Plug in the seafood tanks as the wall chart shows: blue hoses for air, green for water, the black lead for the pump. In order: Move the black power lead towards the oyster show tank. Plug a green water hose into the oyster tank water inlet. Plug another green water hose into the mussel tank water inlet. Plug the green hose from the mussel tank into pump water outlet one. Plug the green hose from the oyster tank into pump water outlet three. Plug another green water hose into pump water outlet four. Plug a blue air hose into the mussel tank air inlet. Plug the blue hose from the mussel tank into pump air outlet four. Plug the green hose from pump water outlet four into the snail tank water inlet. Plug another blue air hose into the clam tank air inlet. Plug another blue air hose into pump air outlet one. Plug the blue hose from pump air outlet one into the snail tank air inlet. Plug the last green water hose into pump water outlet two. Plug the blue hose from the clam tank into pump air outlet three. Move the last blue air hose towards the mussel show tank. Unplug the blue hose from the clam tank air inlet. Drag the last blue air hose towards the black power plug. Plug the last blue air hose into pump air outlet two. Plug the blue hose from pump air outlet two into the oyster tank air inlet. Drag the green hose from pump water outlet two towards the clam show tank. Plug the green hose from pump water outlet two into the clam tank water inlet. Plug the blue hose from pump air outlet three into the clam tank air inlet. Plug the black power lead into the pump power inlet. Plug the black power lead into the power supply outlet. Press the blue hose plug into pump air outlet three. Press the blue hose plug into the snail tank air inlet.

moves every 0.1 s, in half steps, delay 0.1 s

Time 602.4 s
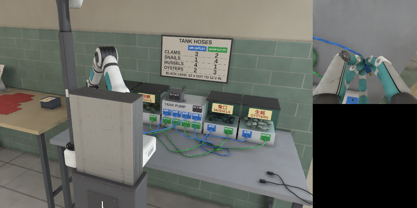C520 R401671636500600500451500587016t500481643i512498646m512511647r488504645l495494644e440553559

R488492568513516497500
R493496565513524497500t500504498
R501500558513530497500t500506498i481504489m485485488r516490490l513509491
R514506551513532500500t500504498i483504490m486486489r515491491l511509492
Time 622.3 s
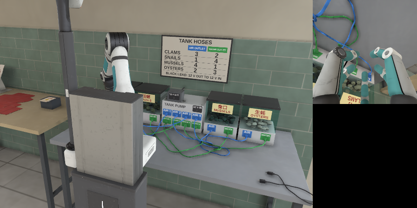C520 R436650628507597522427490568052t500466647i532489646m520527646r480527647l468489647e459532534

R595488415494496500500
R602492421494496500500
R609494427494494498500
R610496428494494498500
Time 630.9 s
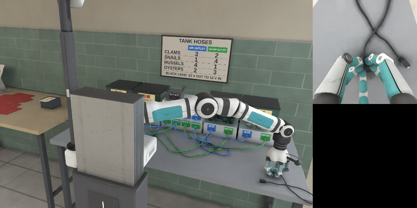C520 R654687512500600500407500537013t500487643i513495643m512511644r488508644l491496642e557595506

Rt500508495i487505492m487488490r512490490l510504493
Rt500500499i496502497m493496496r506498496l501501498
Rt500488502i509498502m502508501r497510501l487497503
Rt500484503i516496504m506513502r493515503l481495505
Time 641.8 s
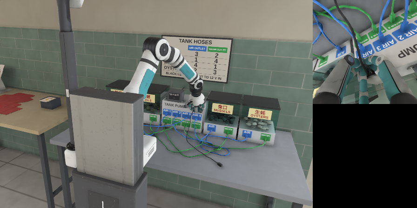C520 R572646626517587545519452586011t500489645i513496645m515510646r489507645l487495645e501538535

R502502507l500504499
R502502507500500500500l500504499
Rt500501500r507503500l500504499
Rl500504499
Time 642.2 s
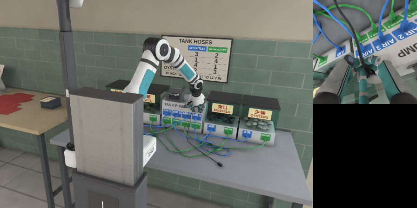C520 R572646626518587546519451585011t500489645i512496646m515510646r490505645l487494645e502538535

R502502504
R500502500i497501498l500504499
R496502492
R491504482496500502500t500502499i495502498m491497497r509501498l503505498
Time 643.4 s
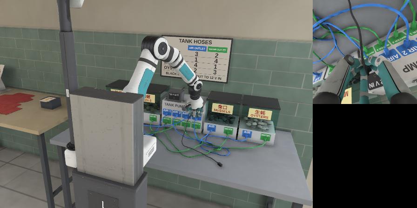C520 R567652614513593534521463591011t500491644i510498645m515511647r490508646l487496644e500536532

R495504488t500497501i500499500m492499497r507501498l498501501
R498502493497500500500t500497501i501500500m492499497
R500498497
Ri499501499
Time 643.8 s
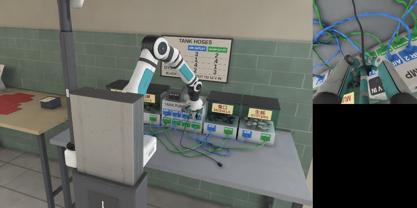C520 R566653611512594531521467592013t500489644i511497645m515512647r490509647l487496645e500536532

Rm492497497
Rt500505497i491502495m487491493r512492493l507504496
Rt500511494i483505490m483484487r516486487l515506490
Rt500509495i485504491m483486488r516487488l513506491
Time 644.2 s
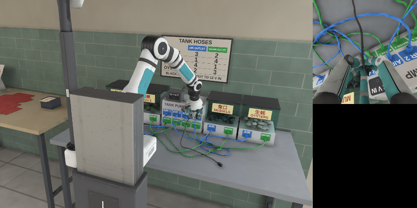C520 R566653611512594531521467592012t500490644i511498645m515512647r490509647l487497644e500536532

Rt500501499i495501497m489494494r511495494l503502498
Rt500497502i501500501m493499498r508500498l496500502
hold
Rt500498501
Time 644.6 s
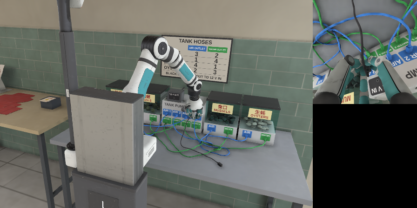C520 R566653611512594531521467592012t500490644i510498645m515511647r489509646l488496644e500536532

hold
R500498497l500502500
R504496485t500505497i492502495m488492493r511493493l507504496
R510494472499500502500t500511493i484505489m483485487r516487487l515506490
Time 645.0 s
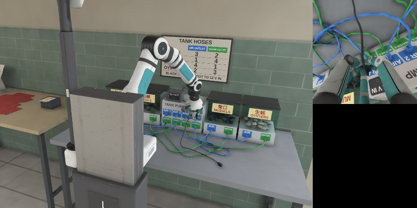C520 R566653611512594531521467592014t500489645i511497646m515512647r490510647l486496645e500536532

R520492451496506505500r516486487
R531490435495512506500t500502499i494502497m488493494r511494494l504503498
R544492422494520508500t500497502i502500501m493499498r507500498l496500502
R555498418493526512500r508500498
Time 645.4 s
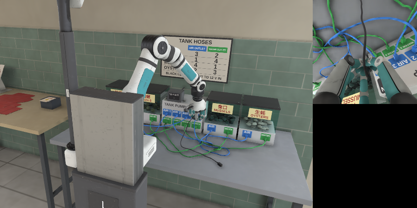C520 R570652602511595528526470592010t500492643i509498644m514510646r490508646l490497643e500535528

R567506417491532514500l497501501
R577512418490534512500
R578512419489534509500t500502499i497501498m490496496r509496496l502502499
R578514419489534509500t500508496i488504493m485489491r514490491l510504494
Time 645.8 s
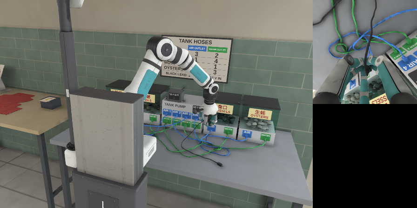C520 R584653584507598520549479585014t500489645i511498645m515512647r490510647l486497645e507537525

R578514419489534509500t500512492i482506487m481483485r518484485l517507488
R577516421488534508500t500506496i489503493m485489490r514490491l509504494
R570526428488534508500t500498501i499500500m491497497r508498497l498501501
R563536438489532507500t500496501i502500501m493499498r508500498l496500502
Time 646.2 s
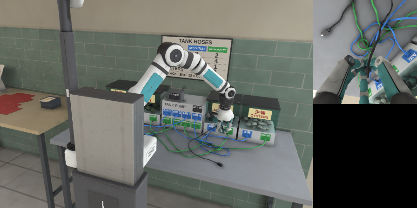C520 R599656568504599512568488573009t500492643i509499644m514510646r490508646l490497642e519543523

R556548445489530504500m492499498
R550556450490528502500t500499500
R544560456493526502500t500502499i497501498m490496495r509497496l501502499
R541558461494526500500t500508496i489504493m485488490r514490490l510505494
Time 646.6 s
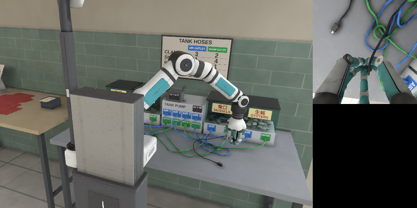C520 R614667553500600503585498553014t500488644i511498645m515512647r490509647l486496644e531553523

R532556472497522500500t500513493i482506488m481483485r518484485l517507489
R523554482498516499500t500506497i490503494m485489491r514490491l509504495
R515548492500510497500t500498501i501500500m491498497r509498497l498501501
R507540498t500496502i502499501m493500498r508500498l495500502
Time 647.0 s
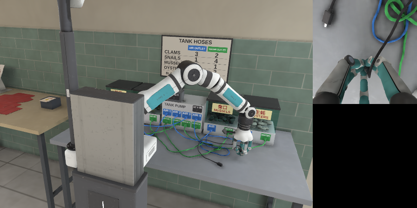C520 R621679547499600500592501539009t500492643i509499644m514510646r490508646l490498643e540563522

R501526498t500497501i502500501
R500516500m494498498
R500510500t500496500i504500500m496500498r506502498l496501501
Rt500489502i510498502m500505500r501509500l490498502
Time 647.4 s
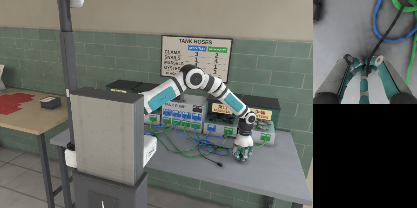C520 R623687546500600500593500536013t500488644i511497645m515511647r490509647l486496645e542567523

Rt500485502i515496502m502510500r497513500l485497502
Rt500487501i514497502m503511501r496514501l488496501
R496502499t500491501i511496501m502510501r495512501l491496501
Ri509496501m500509501r495509500
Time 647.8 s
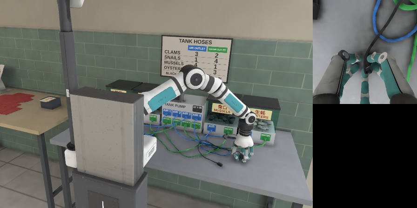C520 R624687546500600500593499536031t500475646i522495646m517517646r488518646l475494646e542567523

Rt500497501m499508501r495507500l497497501
R496502499t500495501i507496501m500508500r494506500l496496501
R496492499t500491501i510495501m503509500l493495501
R493480499502496501500t500491501m504508500r498501500l493496501
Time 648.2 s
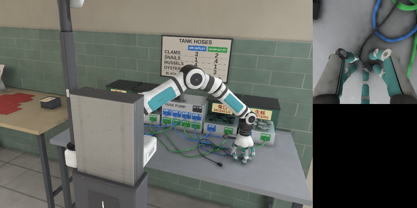C520 R624687546500600500593500536046t500471646i529491646m517526646r482527646l471491646e542567523

R487462500500484500500t500496500i503499500m503501500l496499500
R480450499500470500500t500501500i498501500m501497501r500499501l500501500
R476456498500466500500t500503500i496502500l502502500
R477472499500468500500m499497500
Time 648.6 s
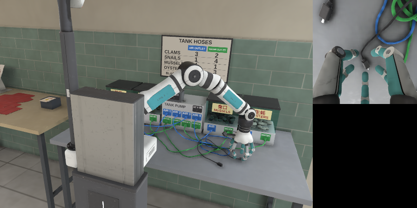C520 R621680546500600501588500547056t500463647i536488647m521531647r480528646l465488647e539562522

R484486500500480500500r500499500l502501500
R493492499500492500500
Rm500499500
hold
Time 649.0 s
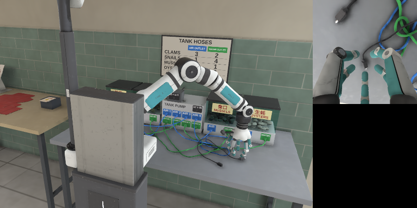C520 R618677546500600500580500561052t500466647i533489647m520528647r480528647l467489647e536558522

hold
hold
R497498500
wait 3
R502510494500512500500t500504500i496501500m498497500r502497500l504501500
R509526489500524500500t500504498i495502498m497496498r503496498l505501498
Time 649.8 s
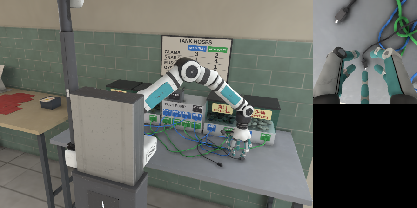C520 R618677547500600500580500561052t500466647i533489647m520527647r480528647l468490647e536558522

R512538486501524498500t500509496i488504495m493490495r507490495l512504495
R510544488501520498500t500501500i499500500m500499500r500499500l501500500
R506534492498512499500t500504499i494502498m497495498r504495498l506502498
R500520497t500508497i488504495m493491495r507490495l511504495
